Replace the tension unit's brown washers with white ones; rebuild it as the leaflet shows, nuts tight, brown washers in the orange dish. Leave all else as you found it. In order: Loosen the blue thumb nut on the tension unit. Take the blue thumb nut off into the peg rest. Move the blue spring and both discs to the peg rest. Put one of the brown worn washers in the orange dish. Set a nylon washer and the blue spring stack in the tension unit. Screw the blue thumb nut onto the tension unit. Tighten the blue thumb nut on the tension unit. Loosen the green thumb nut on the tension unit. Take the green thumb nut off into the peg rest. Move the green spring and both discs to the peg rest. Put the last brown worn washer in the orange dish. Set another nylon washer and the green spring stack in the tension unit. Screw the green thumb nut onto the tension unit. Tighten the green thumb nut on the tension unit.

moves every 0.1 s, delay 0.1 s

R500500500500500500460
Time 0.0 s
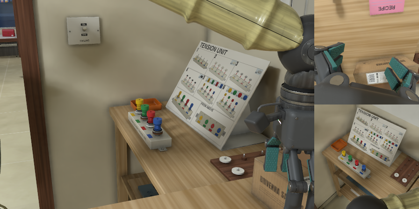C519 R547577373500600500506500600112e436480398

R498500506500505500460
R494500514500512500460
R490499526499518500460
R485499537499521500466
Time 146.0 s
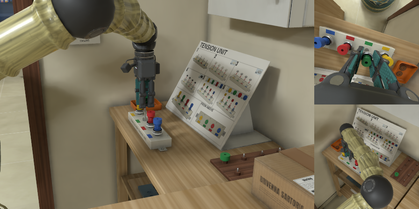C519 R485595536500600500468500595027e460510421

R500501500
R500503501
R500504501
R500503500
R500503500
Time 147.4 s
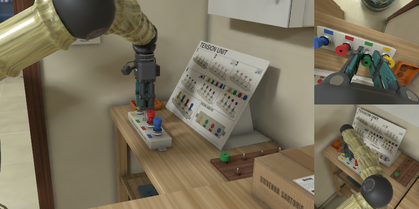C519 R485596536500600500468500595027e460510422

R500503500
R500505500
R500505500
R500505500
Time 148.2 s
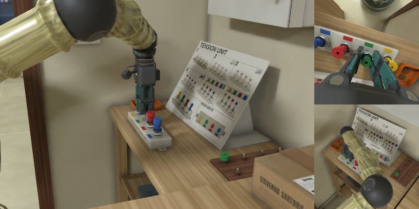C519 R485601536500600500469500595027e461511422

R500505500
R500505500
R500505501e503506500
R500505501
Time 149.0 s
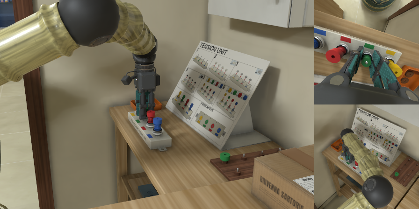C519 R485605536500600500468500595027e462514423

R500503500
R500502500
R500502500
R500502501
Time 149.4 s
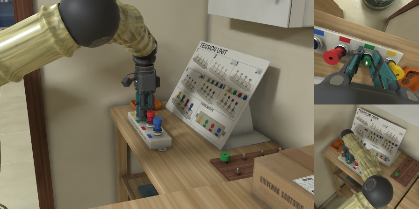C519 R485606536500600500469500595027e462514423

hold
hold
R500500500
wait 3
R500500500500500500512
hold
hold
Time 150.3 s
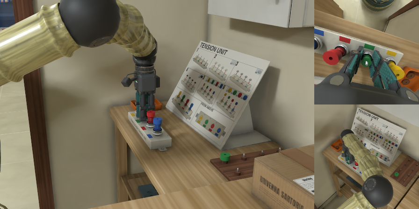C519 R485606536500600500468500595040e462514423

hold
R500497501
R500489501
R500480500
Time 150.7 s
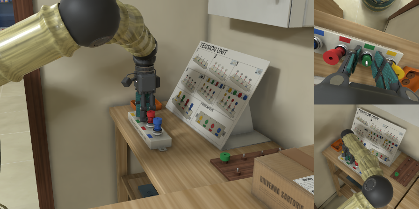C519 R485605536500600500468500595039e462513423

R499472500e495489496
R501469498e495490494
R505473494e495491492
R511482488e497495488
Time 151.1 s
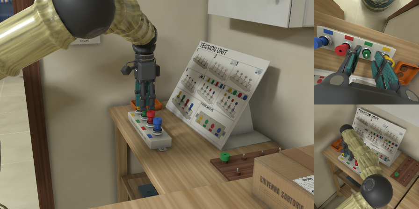C519 R486592534500600500469500595039e459508420

R520490477e499500481
R528497468e501504474
R533502462e502508470
R534505460e502510470
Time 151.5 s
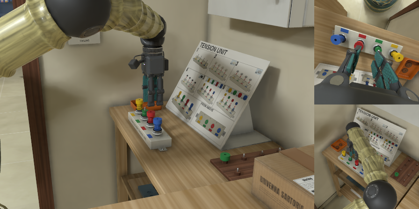C519 R495590524500600500468500595039e460510410

R534507459e501510471
R535506459e501510473
R535505459e500510474
R535506460e500511476
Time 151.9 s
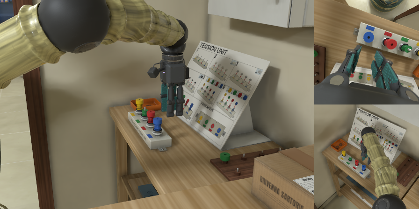C519 R513593504500600500468499595039e460514397

R534506460e500511478
R535505460e499510479
R534506459e500511481
R533507461e500512483
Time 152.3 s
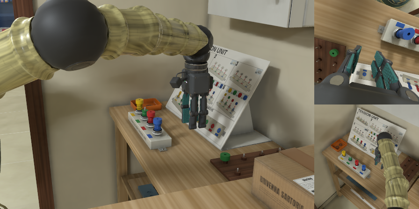C519 R526595488500600501468499595039e460520388

R533507462e500511485
R529509467e501511489
R522513474e502511492
R515516483e503511495
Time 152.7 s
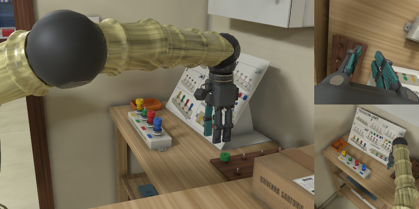C519 R539599472499600501468499595039e461525383

R508515492e502508497
R501511498e502505499
R499505501
hold
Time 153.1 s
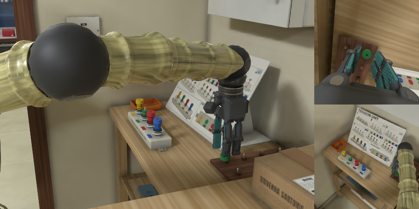C519 R542605469500600500468500595039e461528382

hold
R500506500
R500512500
R500514500
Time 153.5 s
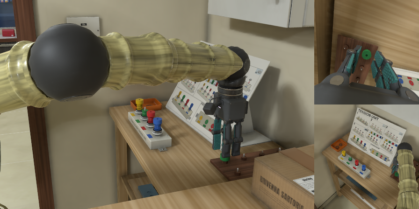C519 R542607469500600500468500595039e462529382

R500510500
R500505500
hold
hold
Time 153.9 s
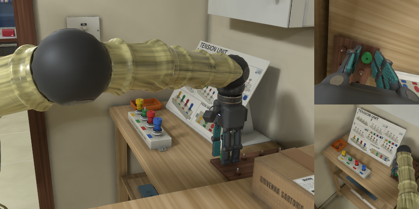C519 R542610469500600500468500595040e462529382

R499500500500500500461
hold
hold
hold
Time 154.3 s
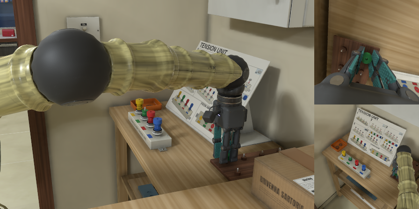C519 R542610469500600500468500595023e462529382

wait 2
R500491500e499498500
R499482501500497500500e498495500
R494478507500483500500e498494500
R488479515499468500500e499496502
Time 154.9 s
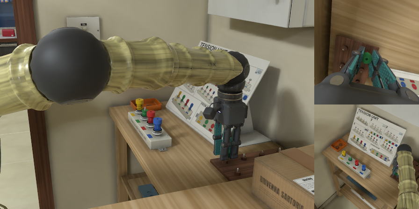C519 R541604470500600501458499591023e461528382

R480483525499457499500e501499504
R472486533500450500500e502499507
R467489538500448500500e503499510
R466491540499447500500e505502513
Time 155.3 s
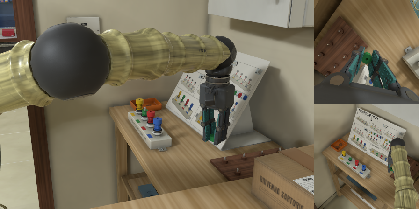C519 R530598483501600500409501541023e462527384

R466492540499447500500e506504515
R466491540500447501500e506504516
R465491540500447501500e506504519
R465492540500448500500e506504520
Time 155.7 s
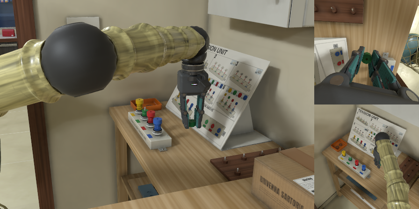C519 R517594498500600500404500471023e465528392

R466493540500448500500e507505523
R466492540500447501500e507506525
R466491540500447501500e507506527
R466492539500448500500e506506528
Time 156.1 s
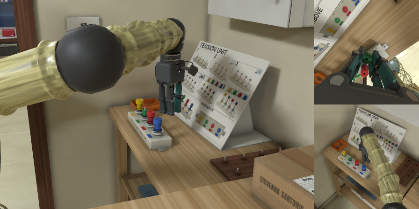C519 R502591516500600500454500411023e467530403

R468494537500447500500e506507528
R471497534500448500500e506510527
R477502527500453500500e505511521
R483508520500461500500e504512516
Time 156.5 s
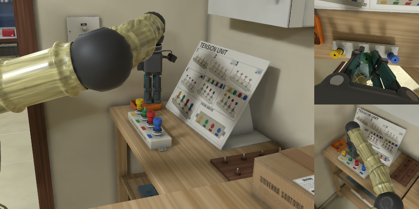C519 R489589532500600500530500405023e470534414

R491511511500477500500e504513510
R496511504
R499507500
hold
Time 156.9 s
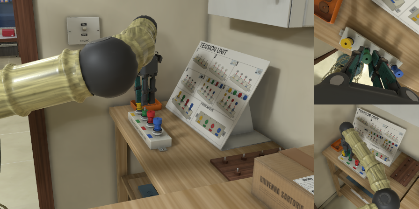C519 R485593536500600500556500417023e471538416

R500500500500500500500
hold
hold
R500502500
R499504500
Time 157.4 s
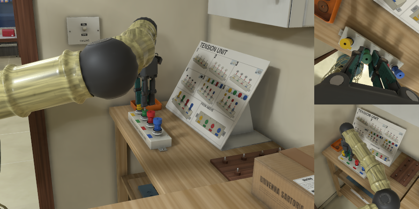C519 R485594536500600500556500417023e471538416

R499505500
R500504500
R500503500
R500503500
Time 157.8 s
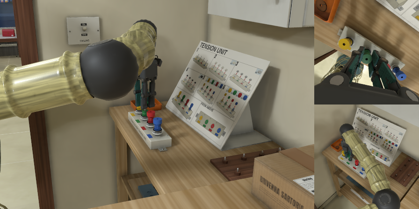C519 R485596536500600500556500417023e471538416

R500503500
R500503500
R500503500
R500503500
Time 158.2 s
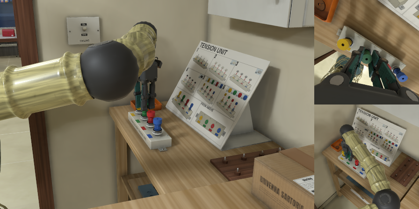C519 R485597536500600500556500417023e471539416

hold
R500502500
hold
R500503500
hold
R500500500
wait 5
R500500500501522500500
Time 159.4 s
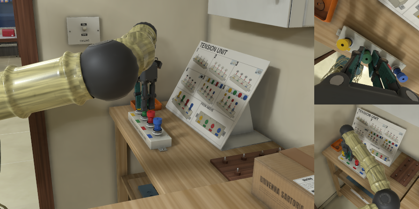C519 R485597536500600500556499417023e471539416

R500500500501544500500e497489500
R500500500501551500500
R500500500501552500500e496486500
R500500500501553500500e497488501
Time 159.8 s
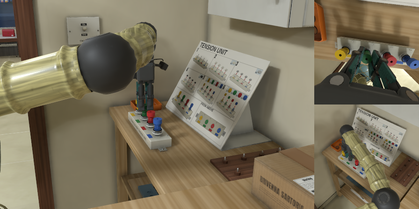C519 R485597535500600500498500400023e469533417

R500500500501552500500
R500500501501552500500e495485501
R500500501501552500500
R500500501501552500500e494484502
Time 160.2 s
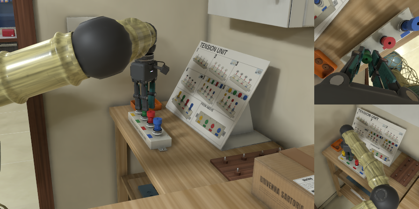C519 R485597535500600499427500432023e467526418

R500500501501552500500
R500500501501552500500e492480503
R500500501501552500500e492481503
R500500501501552500500e491480504
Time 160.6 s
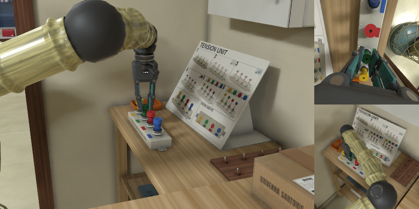C519 R485597535500600500400500504023e464518419

R500500501501552500500e490479506
R500500501501553500500e490479507
R500500501501554500500e489478508
R500500501501554500500e487476510
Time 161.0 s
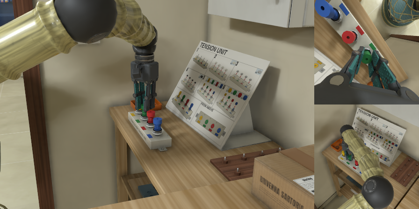C519 R485597535500600500433500574023e459508423

R500500501501554500500e486476511
R500500501500555500500e485476513
R500500501501555500500
R500500501501555500500e481474516
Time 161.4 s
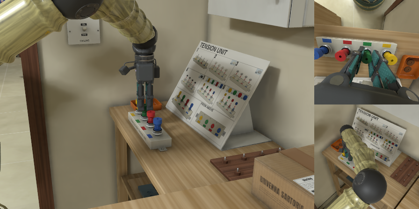C519 R485597535500600500509500600023e452497428

R500500501500555500500e481476517
R500500501500555500500
R500500501500555500500e477475522
R500500501500546500500
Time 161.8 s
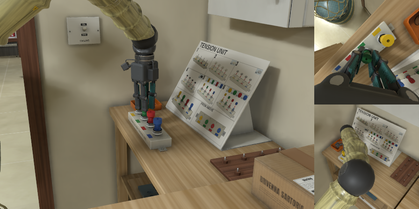C519 R485597535500600500586500551023e443486436

R500500501500524500500
R500500501500507500500
hold
hold
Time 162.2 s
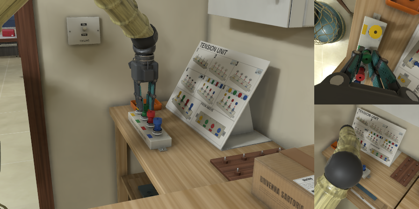C519 R485597535500600500595500531023e440483439

R500500500500499500511
R500500500500495500500
R500500500500476500500e513512488
R500500500500456500500e522522480
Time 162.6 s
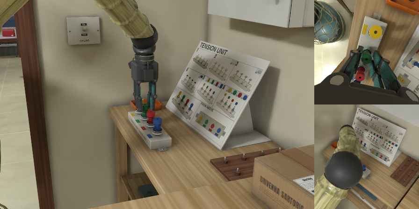C519 R485597536500600500592500538034e442485437

R501500499500447500500e523525478
R500500500500445500500e522526480
R499500501500445499500e521526482
R500500500499445499500e519526485
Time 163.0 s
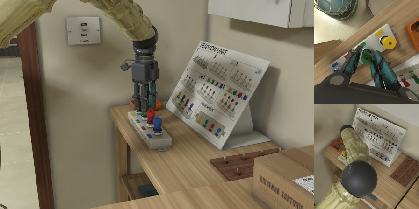C519 R485597536500600500537500593034e452496428

R500500500499445500500
R500500500500445500500e516526488
R500500500500445500500e515526488
R500501500500446500500e514526490
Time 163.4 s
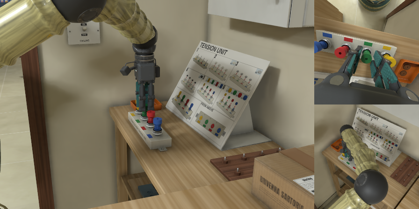C519 R485597536500600500456500590034e459507423

R500501500500447500500e512524492
R499500500499447499500e511523493
R499500500499448499500
R500500501500448500500e509520496
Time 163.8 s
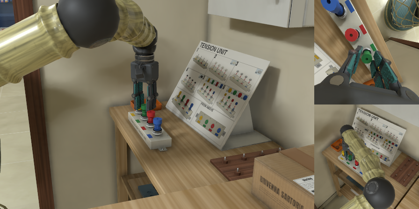C519 R485597535500600500405500530034e464517419

R500501501500448500500e509521495
R500501500500448500500e508520496
R500500500499448500500e507519497
R500500500499448499500e507519497
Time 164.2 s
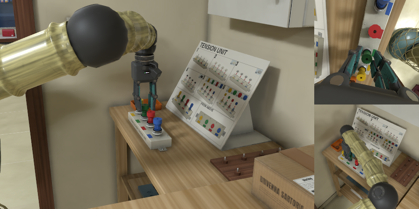C519 R485598536500600500411500454034e467526418

R500500500500447499500
R500500500500447500500e505516498
R499500500500448500500e505517499
R500501500499448500500e505517499
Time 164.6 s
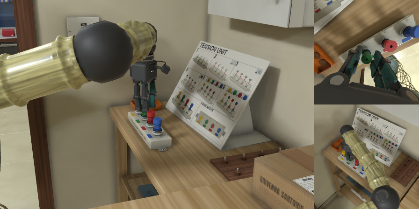C519 R485597536500600500472500404034e470533416

R500500500499448499500e504515500
R499500501500448499500e504515500
R499500500500457500466
R500500500500477500500
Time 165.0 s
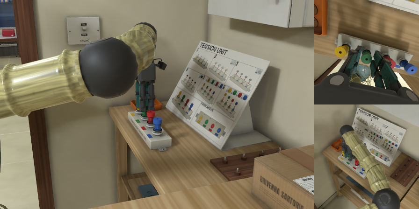C519 R485598536500600500547500412034e471539416

hold
hold
R500500500500510500500e500500501
R500500500500530500500
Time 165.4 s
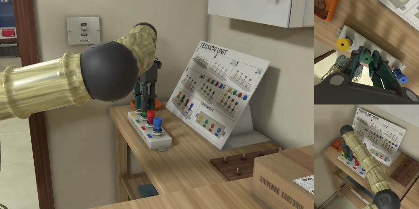C519 R485598535500600500556500417024e471539416

R500500500500545500500e497489502
R500500500500551501500
R500500500500553501500e496486502
R500500500500552500500e496486500
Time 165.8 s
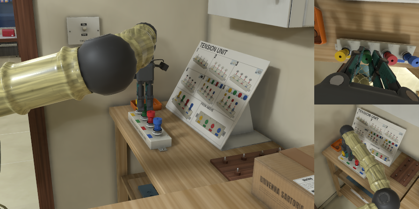C519 R485598535500600500492500400024e470533417

R500500500501552500500e496485501
R500500500501552500500e495484502
R500500500501552500500e494483502
R500500500501553500500e494483503
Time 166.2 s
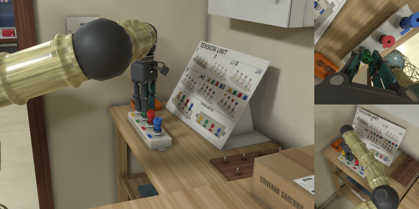C519 R485598535500600500423500436024e467526418

R500500500500553500500
R500500500500552500500e492480504
R500500500500552500500e493483504
R500500500500552500500
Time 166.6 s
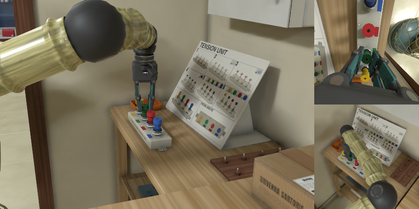C519 R485598535500600500400500510024e464518419

R500500500500552500500e490479506
R500500501500553500500e490480506
R500500501500554500500e489478508
R500500500500554500500
